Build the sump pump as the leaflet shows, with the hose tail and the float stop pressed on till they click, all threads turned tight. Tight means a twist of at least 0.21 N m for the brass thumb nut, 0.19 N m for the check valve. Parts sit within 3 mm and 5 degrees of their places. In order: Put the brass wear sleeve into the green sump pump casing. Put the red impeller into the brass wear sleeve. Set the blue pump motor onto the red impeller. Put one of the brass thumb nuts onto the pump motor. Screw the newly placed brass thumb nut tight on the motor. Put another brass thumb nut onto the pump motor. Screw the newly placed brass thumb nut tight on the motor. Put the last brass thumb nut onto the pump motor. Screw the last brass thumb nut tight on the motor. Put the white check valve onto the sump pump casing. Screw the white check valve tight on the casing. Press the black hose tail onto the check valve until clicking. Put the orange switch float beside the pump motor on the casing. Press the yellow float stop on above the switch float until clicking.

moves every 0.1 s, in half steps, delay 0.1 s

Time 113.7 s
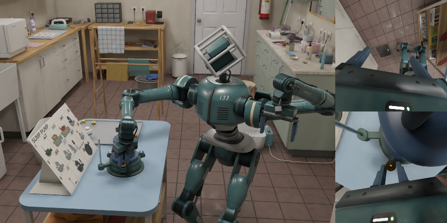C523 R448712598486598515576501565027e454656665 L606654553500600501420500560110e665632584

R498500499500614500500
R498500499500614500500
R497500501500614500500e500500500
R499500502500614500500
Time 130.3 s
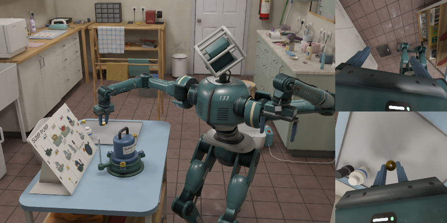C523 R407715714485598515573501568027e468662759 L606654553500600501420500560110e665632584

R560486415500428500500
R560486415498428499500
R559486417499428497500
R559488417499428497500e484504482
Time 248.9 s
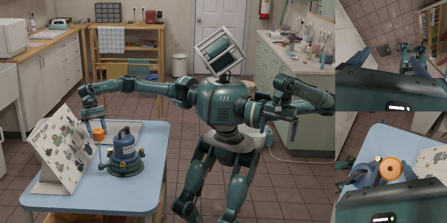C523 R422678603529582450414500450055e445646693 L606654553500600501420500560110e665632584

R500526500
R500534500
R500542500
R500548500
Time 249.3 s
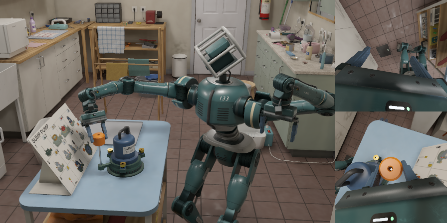C523 R422685603529582450414500450055e445648694 L606654553500600501420500560110e665632584

R500556500
R500560500
R500558500
R502556501
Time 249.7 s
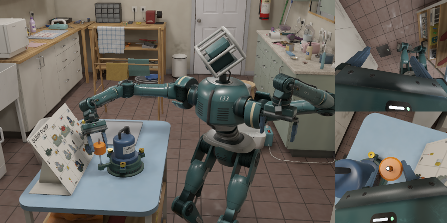C523 R422697603529582450414500450055e444653695 L606654553500600501420500560110e665632584

R500550500
R501542498
R500534500
R500528500
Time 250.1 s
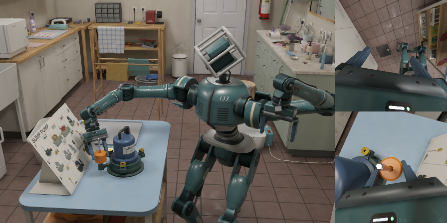C523 R422707603529582450414500450055e444658696 L606654553500600501420500560110e665632584

R500522500
R501516498
R501508498
hold
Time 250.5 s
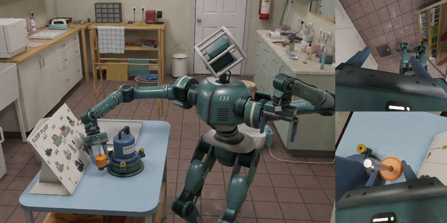C523 R422711603529582450414500450055e444660695 L606654553500600501420500560110e665632584

hold
R500504500500500500513
hold
hold
hold
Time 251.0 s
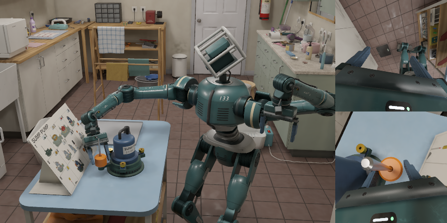C523 R422712603529582450414500450068e444660695 L606654553500600501420500560110e665632584

R500490500
R500474500
R498454506
R494440515
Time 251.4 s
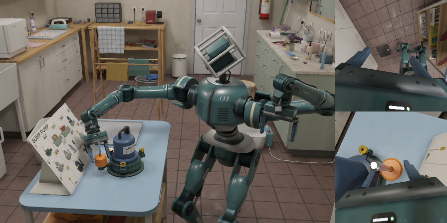C523 R422708603529582450414500450068e444659696 L606654553500600501420500560110e665632584

R490442539501500498465
R488460574
R485476596500500500500e504486583
R485488604e511492590
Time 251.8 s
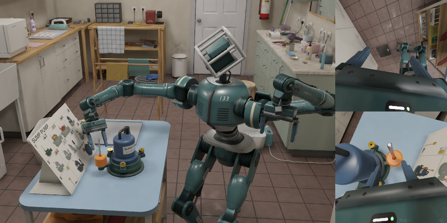C523 R419698615529582450413500450051e444655704 L606654553500600501420500560110e665632584

R485496604500500500500e515504585
R484502602499502502500
R481504603498502503500
R478508604496502502500
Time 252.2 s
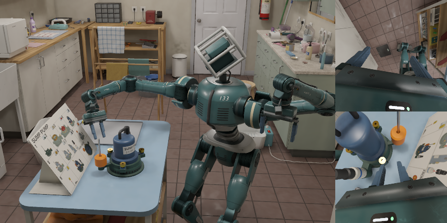C523 R415697638527582449413498451033e446655723 L606654553500600501420500560110e665632584

R478510604497494505500
R481512603499476509500
R481512599504456512500
R481512589507442514500
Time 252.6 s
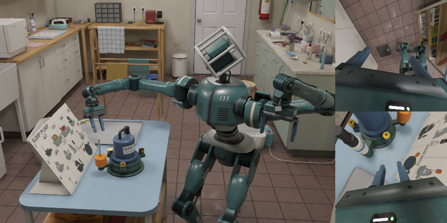C523 R410699661528582451419493441033e451658737 L606654553500600501420500560110e665632584

R482512580509434516500
R484512574510430514500
R484512566510430514500
R483510561512432515500
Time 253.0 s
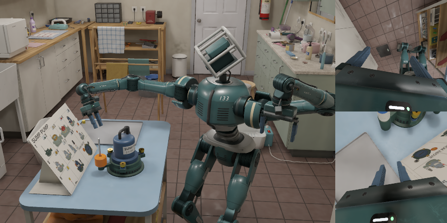C523 R406702679538588473459490410033e450658734 L606654553500600501420500560110e665632584

R482510558512432515500
R482508555511430512500
R481508553509430511500
R480508554509430511500e501490498
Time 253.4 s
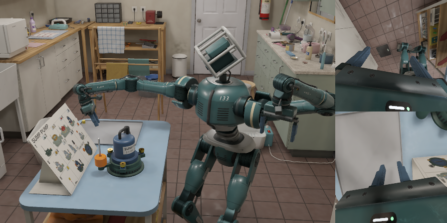C523 R402704692536593499510495401033e448657729 L606654553500600501420500560110e665632584

R480508554508430510500
R480508551506430509500
R478510550507430507500
R476508549505430506500
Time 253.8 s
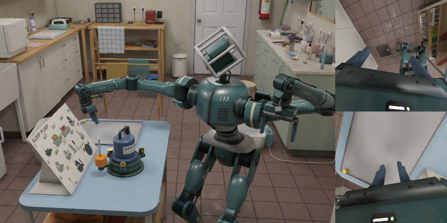C523 R398706703523595521560503420033e449656731 L606654553500600501420500560110e665632584

R476508549504432505500
R475508548503430502500
R473508547503430502500
R473508547503430502500
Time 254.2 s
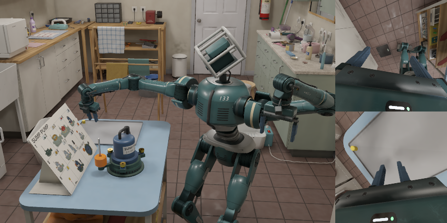C523 R392707714506595532592508462033e451658737 L606654553500600501420500560110e665632584

R473510547503430499500
R472510549504430498500
R472510549502430497500
R472510549502430494500
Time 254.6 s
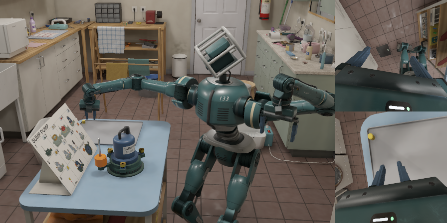C523 R385709725488594533599508514033e456660744 L606654553500600501420500560110e665632584

R471512550501430491500
R468512551501430491500
R467514552498430492500
R466516554497432493500
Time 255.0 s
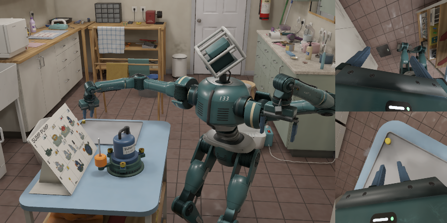C523 R379712734479594526582502558033e460662750 L606654553500600501420500560110e665632584

R463518555497436493500
R465520551498442496500
R471520539498456499500
R481520528499470497500
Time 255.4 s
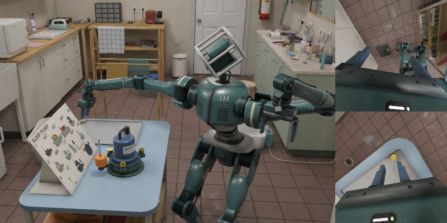C523 R371716747474596511542501591033e460662750 L606654553500600501420500560110e665632584

R489514517501482498500
R494506505500492500500
hold
hold
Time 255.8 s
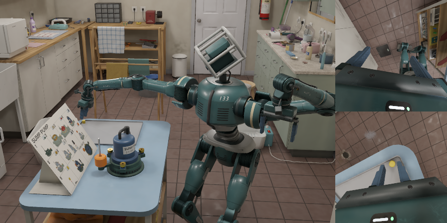C523 R368719750474596508532501595033e458661747 L606654553500600501420500560110e665632584

R501510503502500501500
R499518504
R501524503
R500524500
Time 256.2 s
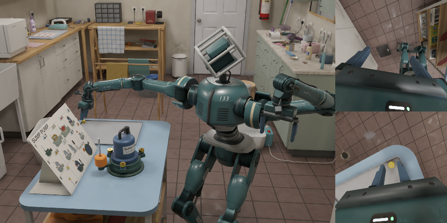C523 R368721750474596509532500595033e458661747 L606654553500600501420500560110e665632584

R500520500
R500514500
hold
R500502500
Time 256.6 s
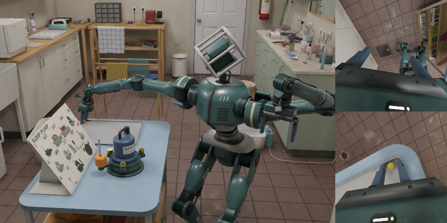C523 R368725751474596509532500595033e457662747 L606654553500600501420500560110e665632584

R500500500500500500467
hold
R500500500
hold
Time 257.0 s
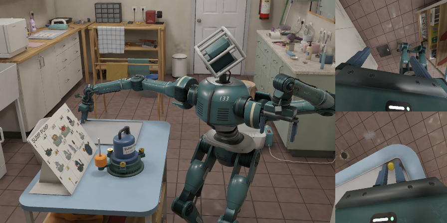C523 R368725751474596509532500595019e457662747 L606654553500600501420500560110e665632584

hold
hold
R502486494
R505470486
R512464465
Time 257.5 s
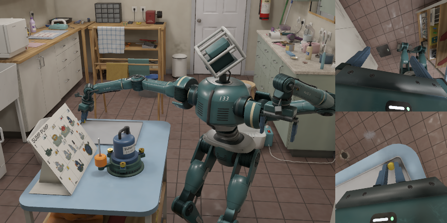C523 R368723750474596509532500595019e457662747 L605654553500600501420500560110e665632584

R520464441
R527462421500498500500
R532460410
R534460407501498498500
